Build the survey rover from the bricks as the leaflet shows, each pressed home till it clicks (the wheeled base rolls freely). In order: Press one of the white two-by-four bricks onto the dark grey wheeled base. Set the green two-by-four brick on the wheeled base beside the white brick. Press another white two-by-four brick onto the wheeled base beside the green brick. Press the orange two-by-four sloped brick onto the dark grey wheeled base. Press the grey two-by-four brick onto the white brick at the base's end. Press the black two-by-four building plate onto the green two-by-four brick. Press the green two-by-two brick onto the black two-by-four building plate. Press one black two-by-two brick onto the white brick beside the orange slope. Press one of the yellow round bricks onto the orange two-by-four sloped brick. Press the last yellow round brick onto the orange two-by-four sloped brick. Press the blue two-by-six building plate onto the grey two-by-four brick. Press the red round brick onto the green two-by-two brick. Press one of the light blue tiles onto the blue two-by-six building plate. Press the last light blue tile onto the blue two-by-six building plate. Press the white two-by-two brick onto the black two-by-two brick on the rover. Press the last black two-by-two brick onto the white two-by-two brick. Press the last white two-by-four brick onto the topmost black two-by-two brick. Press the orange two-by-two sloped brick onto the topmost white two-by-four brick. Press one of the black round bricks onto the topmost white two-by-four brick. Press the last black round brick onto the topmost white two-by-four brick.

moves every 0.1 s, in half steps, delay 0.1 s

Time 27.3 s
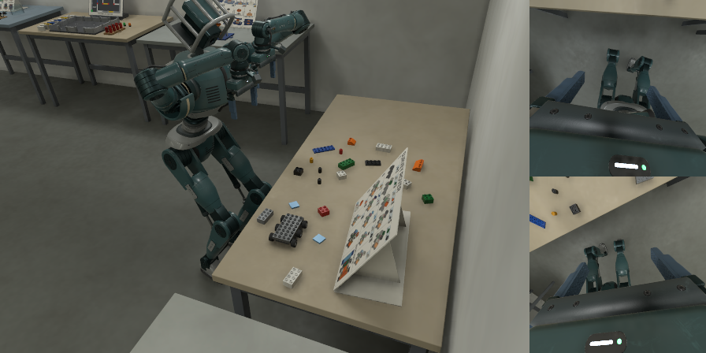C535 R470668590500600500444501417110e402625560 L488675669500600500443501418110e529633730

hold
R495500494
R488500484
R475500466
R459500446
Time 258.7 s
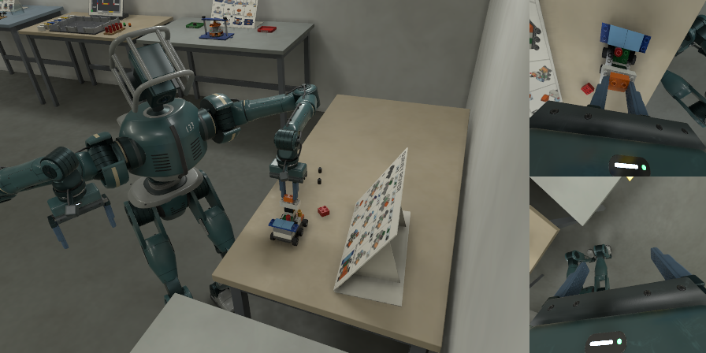C535 R376678448501600500419500442110e312653473 L505716524500600501408500540030e526662595

L500504500
hold
hold
hold
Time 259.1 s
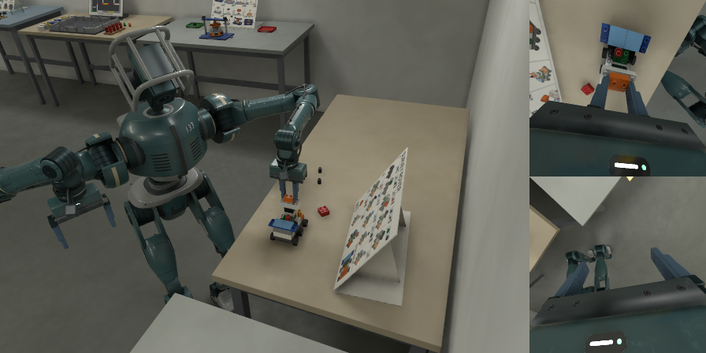C535 R376678448501600500419500442110e312653473 L505716524500600500408500540030e526663596

hold
L500502500
L500498500
L500496500
L500494500
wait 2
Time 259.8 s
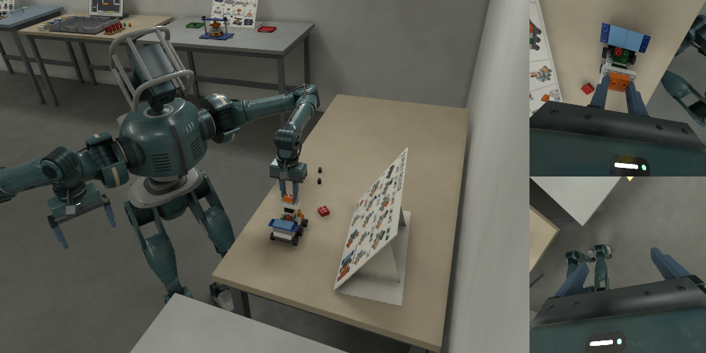C535 R376678448501600500419500442110e312653473 L505716524500600501408500540030e526662595

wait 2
L501500497
hold
L500502500
hold
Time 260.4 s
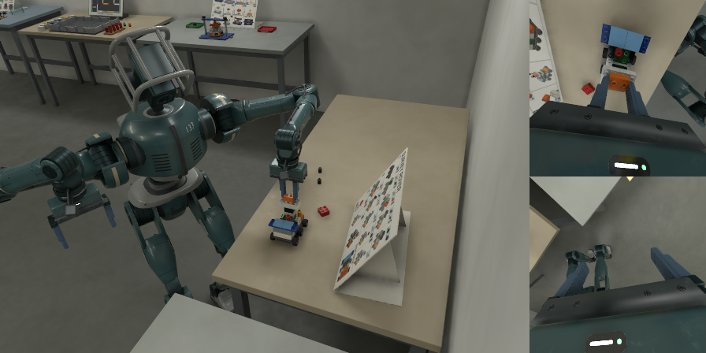C535 R376678448501600500419500442110e312653473 L505715523500600501408500540030e526662595

L500504500
L500506500
L500506500
hold
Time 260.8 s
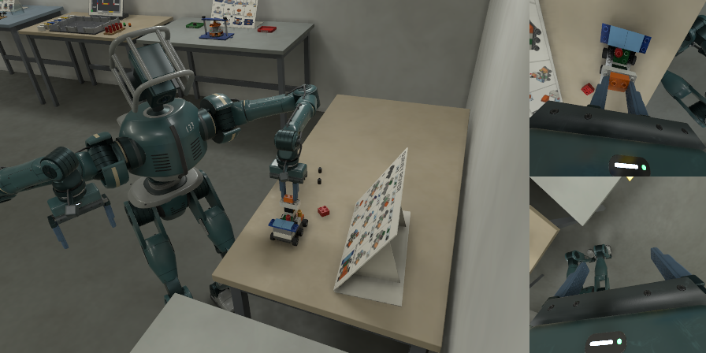C535 R376678448501600500419500442110e312653473 L505716524500600501408500540030e526663595

hold
L500508500
L500514500502500499500
L500520500
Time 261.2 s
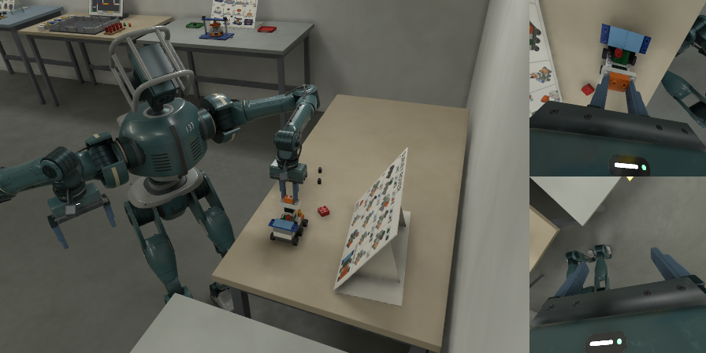C535 R376678448501600500419500442110e312653473 L505717523501600500408500540030e526663595

L501526502504500498500e499500494
L501522502
hold
L502516504
